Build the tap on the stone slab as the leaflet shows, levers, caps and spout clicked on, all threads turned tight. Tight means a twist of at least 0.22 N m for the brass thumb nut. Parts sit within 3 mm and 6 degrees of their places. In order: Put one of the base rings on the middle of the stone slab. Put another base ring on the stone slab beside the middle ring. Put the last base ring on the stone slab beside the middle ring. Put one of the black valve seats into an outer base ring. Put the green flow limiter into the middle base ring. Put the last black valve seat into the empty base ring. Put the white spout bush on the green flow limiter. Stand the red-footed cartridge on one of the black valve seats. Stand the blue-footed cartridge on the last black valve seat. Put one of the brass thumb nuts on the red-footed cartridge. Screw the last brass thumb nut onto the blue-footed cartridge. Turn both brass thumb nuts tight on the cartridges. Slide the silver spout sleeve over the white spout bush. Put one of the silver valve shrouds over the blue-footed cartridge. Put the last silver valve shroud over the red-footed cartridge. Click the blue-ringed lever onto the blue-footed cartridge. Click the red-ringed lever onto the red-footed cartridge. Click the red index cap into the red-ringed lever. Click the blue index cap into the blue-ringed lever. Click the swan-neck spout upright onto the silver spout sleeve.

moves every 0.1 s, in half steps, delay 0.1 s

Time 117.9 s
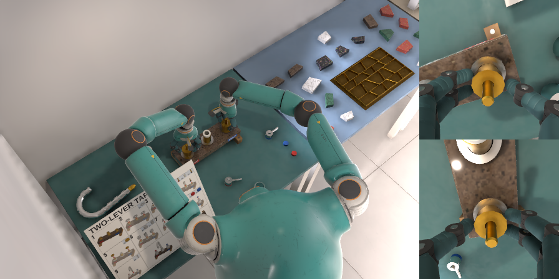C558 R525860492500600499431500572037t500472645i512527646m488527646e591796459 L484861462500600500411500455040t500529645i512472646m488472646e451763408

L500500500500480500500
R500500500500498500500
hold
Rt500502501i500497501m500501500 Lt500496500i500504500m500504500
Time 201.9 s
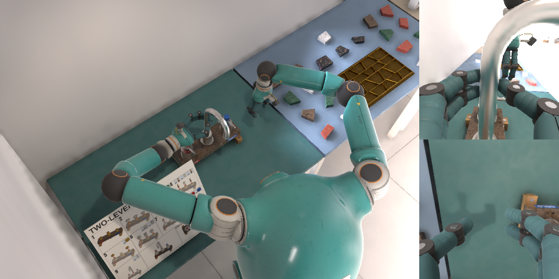C558 R558848502500600500426500432040t500471646i512528647m488528647e628789475 L503831476575498566566500425016t500518644i512485646m488484646e439785385

L494502501t500468482i500526488m500526488
Lt500488496i500509497m500509497
Lt500501500i500499500m500499500
Lt500502500i500498500m500498500
Lt500502500i500497500m500497500
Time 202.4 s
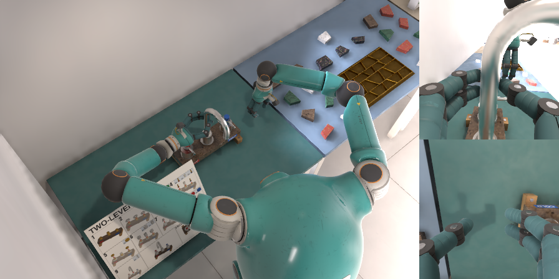C558 R558848502500600500426500432040t500471646i512528647m488528647e628789475 L503831476575498566566499425021t500521645i512483646m488483646e439785385

L495502497t500502500i500496500m500496500
L482502484t500511500i500487500m500488500
L465502469t500513500
L461498449t500507500
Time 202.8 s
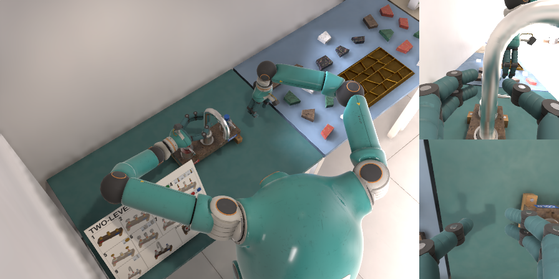C558 R558848502500600500426500432040t500471646i512528647m488528647e628789475 L499831473575498566566499425040t500531645i512473646m488473646e438784381

L463494434m500496500
L479488428
L497486430
L504488446
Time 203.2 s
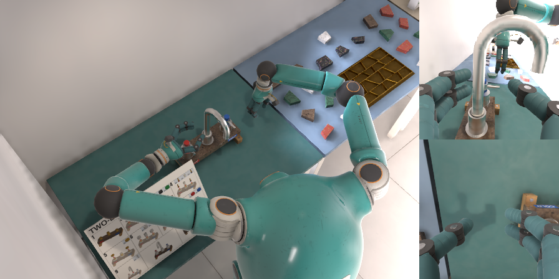C558 R558848502500600500426500432040t500471646i512528647m488528647e628789475 L494829458575498566566499425046t500533645i512470646m488470646e437779367

L504492464
L502496482
hold
hold
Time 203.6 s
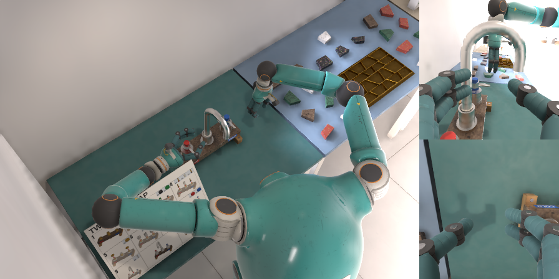C558 R558848502500600500426500433040t500471646i512528647m488528647e628789475 L494828453575498566566499425046t500532645i512470646m488470646e437778362

hold
hold
hold
hold
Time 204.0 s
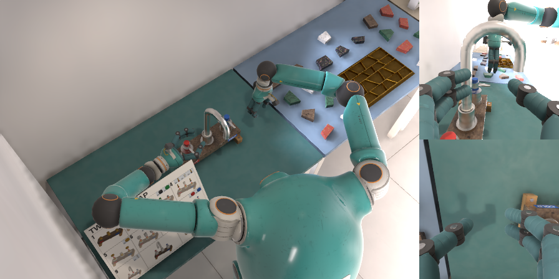C558 R558848502500600500426500432040t500471646i512528647m488528647e628789475 L494828453575498566566499425046t500532645i512470646m488470646e437778362

hold
hold
hold
hold
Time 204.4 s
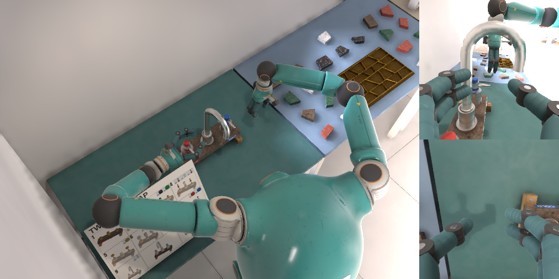C558 R558848502500600500426500432040t500471646i512528647m488528647e628789475 L494828453575498566566499425046t500532645i512470646m488470646e437778362

done
